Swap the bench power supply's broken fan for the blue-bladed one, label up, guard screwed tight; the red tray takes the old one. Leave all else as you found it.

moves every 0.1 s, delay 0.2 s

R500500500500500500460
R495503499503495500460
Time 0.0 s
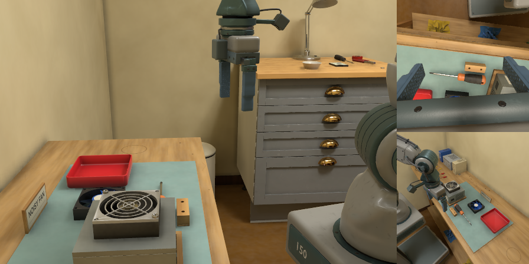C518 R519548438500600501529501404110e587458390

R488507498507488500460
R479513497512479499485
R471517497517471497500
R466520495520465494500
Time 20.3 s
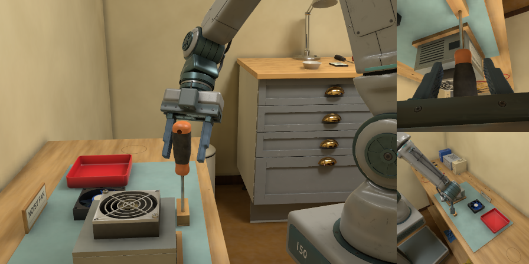C518 R494570416485583446597502476056e555462407

R500500501530493493500
R499499500524494494500
R499499500516497496500
R500499501509498498460
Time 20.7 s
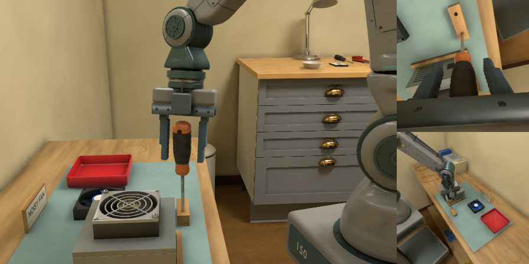C518 R494570415495598483599502485056e561459395

R501500501504499499460
R500500500501500500460
R500501500500500500490
R500500500500500500490
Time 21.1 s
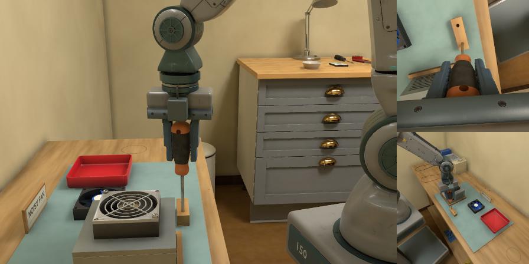C518 R493570416500600504600500491032e562459393

R501500502498500500490
R501499503
R501495502498500500500
R501490501
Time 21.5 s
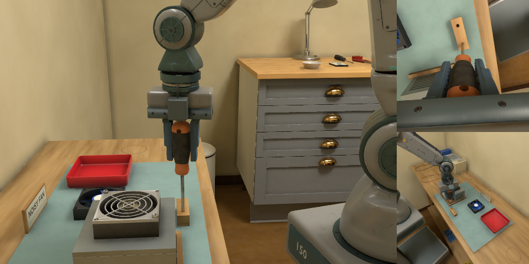C518 R493570416500600503600500491032e562459393

R501485500
R500481500
R500479500
R499476500500504500500
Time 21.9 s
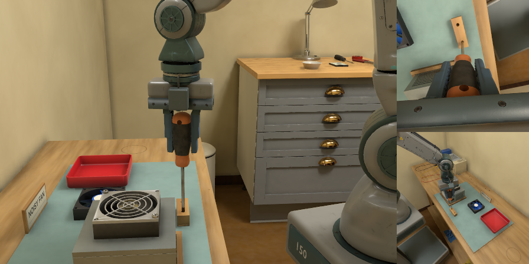C518 R494566416500600501600500491032e564459392

R498467499500517501500
R496457497500532501500
R494449495499544500500
R491448493499551500500
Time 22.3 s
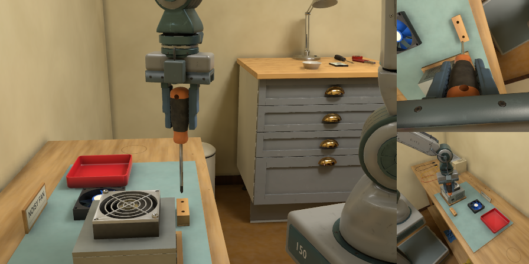C518 R493555416500600501598501480032e569458390

R486461489499555500500
R481478484499557500500
R476491481500557500500
R475497480500557500500
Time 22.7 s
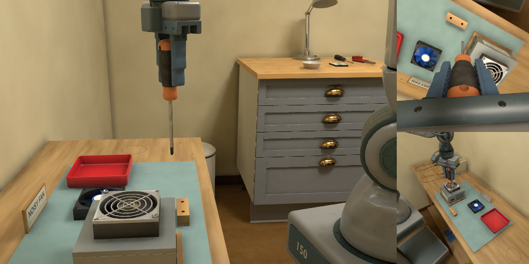C518 R488533412500600500550501413032e573457388

R475500479500558501500
R474500480500558501500
R474500480500557501500
R475501480500556501500
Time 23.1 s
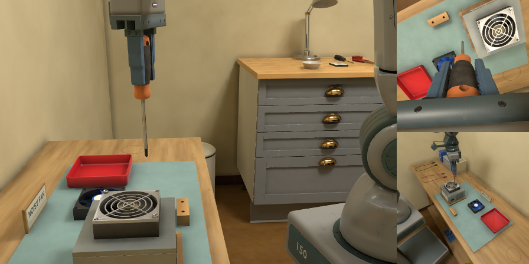C518 R478532403500600501466501406032e565458389

R478503481500554501500
R481505483499549500500
R485506487499539500500
R489506492500528501500
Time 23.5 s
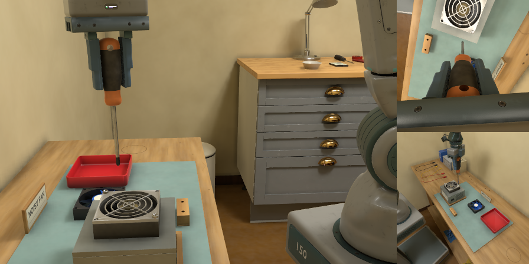C518 R467533394500600501408500460032e556460390

R495504496500514501500
hold
hold
R501499500500500500500
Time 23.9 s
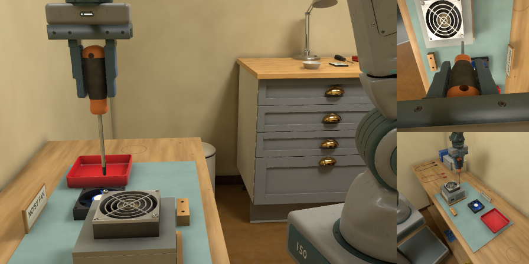C518 R463535391499600500400499493032e551461390

hold
R500500500
R500502499
R500504498501500500500
R500505498
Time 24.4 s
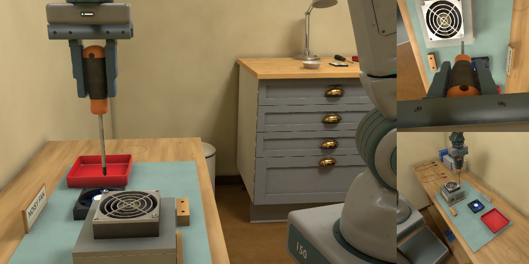C518 R464535391499600500400499493032e551461390

R500505498
R500505498
R500505498
R500505498501500500500
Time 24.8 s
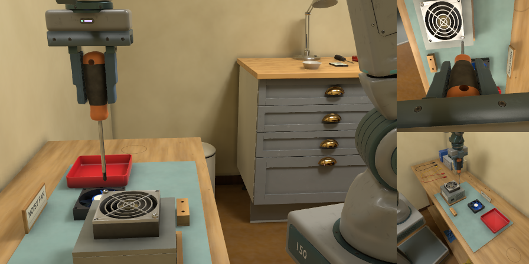C518 R464537390499600501400500493032e551461389

R500505498
R501505498
R501505499
R500505500
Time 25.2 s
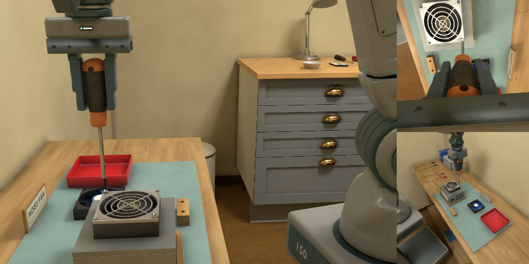C518 R464539389499600502400500493032e550461389

R499505501
R500506501
R500500500
hold
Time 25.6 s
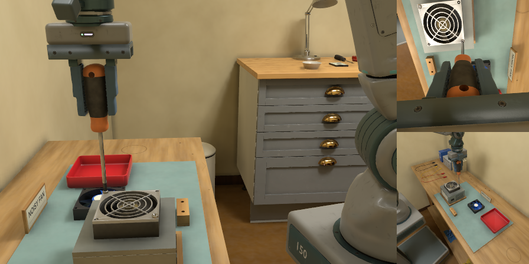C518 R464541389499600502400500493032e550462389

hold
hold
hold
hold
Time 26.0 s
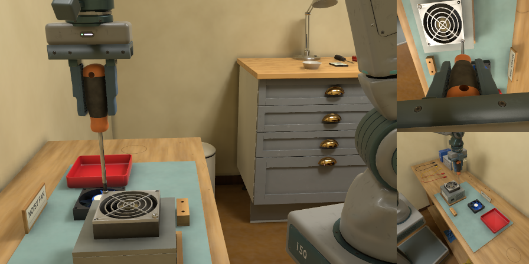C518 R464541389500600502400500493032e550462389

R501501501500476500500
R502502501500452500500
R502501501500444500500
R502501501500443499500
R501501502500442499500
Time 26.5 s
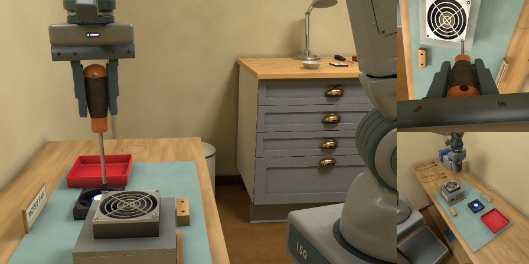C518 R464541389499600501409499459032e551461389

R501501502500442499500
R501501502500443500500
R501501502501443500500
R500501502501442499500
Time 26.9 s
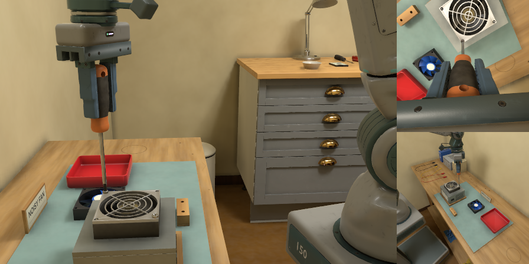C518 R465541390498600500472499404032e551461391

R499501503500442499500
R499502503500443499500
R499502502500443500500e496502508
R498502502501442500500
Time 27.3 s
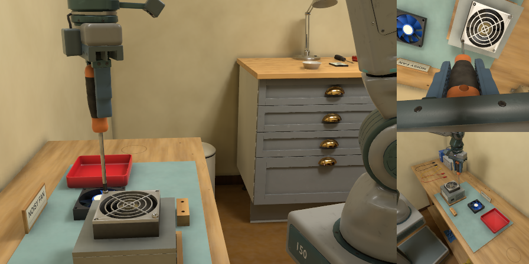C518 R464541391499600499555500416032e551461392

R498502502501442499500
R498502501501443499500
R498502501500443500500
R498502500500443500500
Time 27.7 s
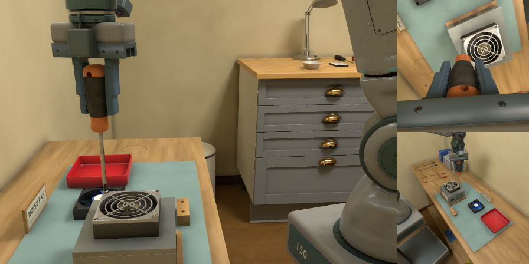C518 R464541391500600498597500477032e550462395

R498502499501446500500
R498502500501466500500
R499502501500488500500
hold
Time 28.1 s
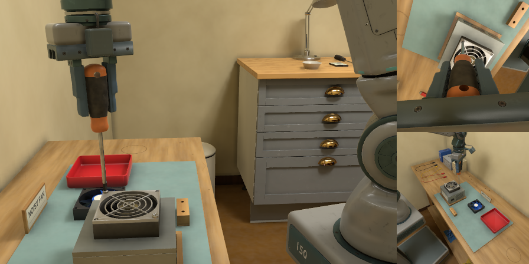C518 R463541391501600499582500558032e548463397

hold
R500498500
R501495500501505500500
R501495501501525500500
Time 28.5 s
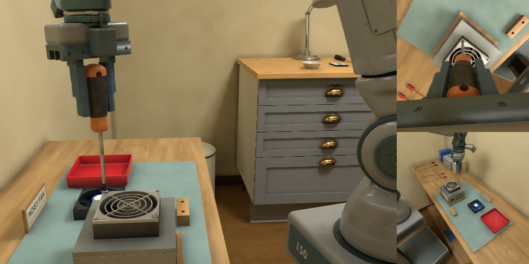C518 R463541391502600499568500573032e548463398

R502497501500546501500
R502499500500555501500
R502499500500557500500
R502500500500558500500
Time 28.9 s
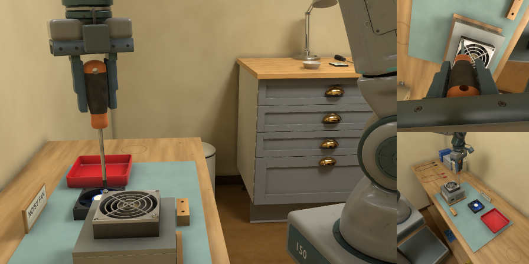C518 R463540391500600499594500535032e549462396

R502500500500558500500
R503499499500557500500
R502499498500557500500
R501500498500558500500
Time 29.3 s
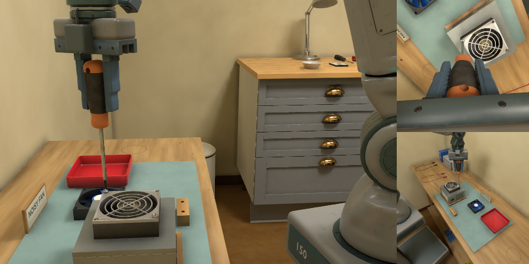C518 R464540391500600499592500460032e551462394

R501500498500558500500
R501500498500558500500
R500499498501558500500
R499499498501557500500
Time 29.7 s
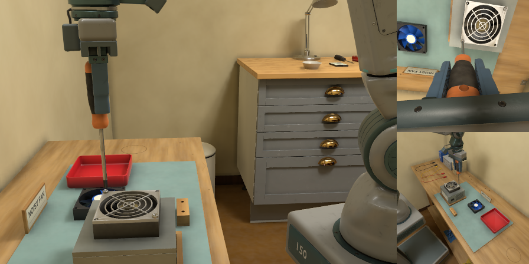C518 R465540390499600499519500402032e552461391

R499500498500557501500
R499500499500558501500e499500501
R499499499500558500500
R498500500500558500500
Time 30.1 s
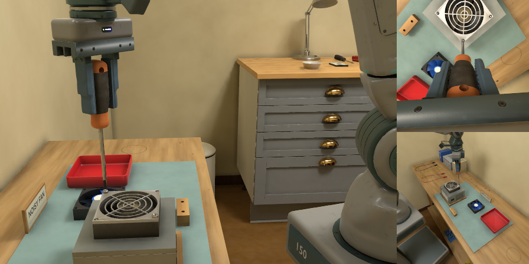C518 R465540389498600501446500416032e552461390

R497500499500558501500
R497499499500558501500
R497499500500558500500
R498500501500557500500
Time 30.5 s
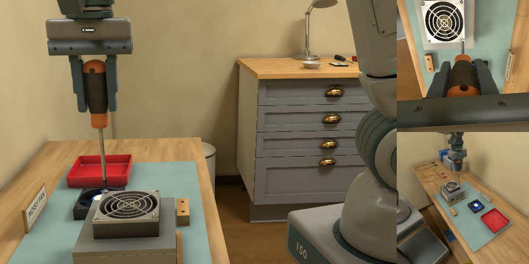C518 R464540389500600502400500498032e551461389

R498501501500553500500
R499503501500534501500
R500506500
R501505500501502500500
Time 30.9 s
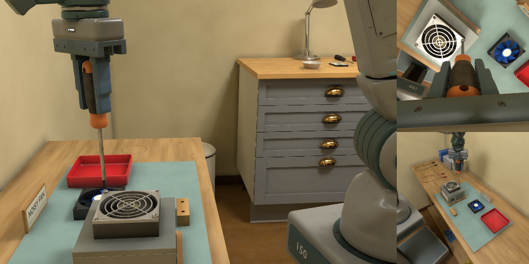C518 R463540389501600501429500570032e549462388

hold
hold
hold
R501501500500476500500
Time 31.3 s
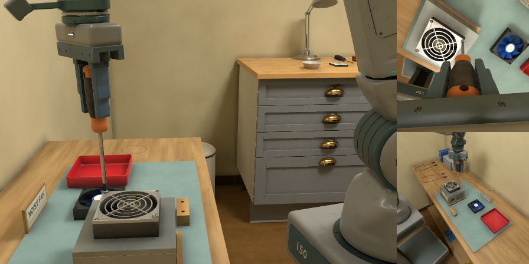C518 R463541389501600502432499574032e548462388

R502502500500451500500
R502502500500442500500
R502502500500442499500
R502502500500441499500
